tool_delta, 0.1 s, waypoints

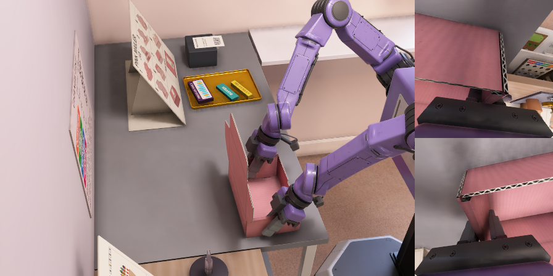R 123 1154 1109, -36 93 -10, 19 -3 -98, 25. L 159 1160 894, -53 84 -10, 18 0 -98, 13. Camera 1186, 0 68 74, 100 0 0

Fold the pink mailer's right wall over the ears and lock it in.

R496494501504481499485 L500499503500499500496
